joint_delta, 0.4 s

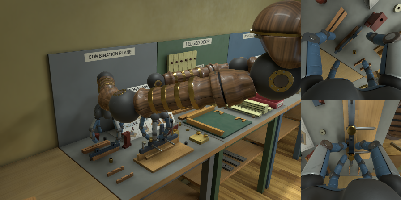R joints 1 75 -90 70 75 -84 -73, 698 167 109, 0 0 -100, -79 61 0, 41, tips 0 -30 179, 30 1 179, 0 30 178, -33 2 179. L joints 40 71 -81 64 69 -89 121, 834 355 114, 0 0 -100, 13 -99 0, 129, tips 0 75 179, 74 0 179, 0 -74 179, -74 0 179. Torso joints 396. Base. Camera -264 895 728, 76 -55 -33, -58 -81 1

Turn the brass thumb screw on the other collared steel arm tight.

R433512506392519513460501t500499500i500501500m503500501r503497499 L499500500499501500499501t500500500i500500500m500500500r500500500 T499 B500500499
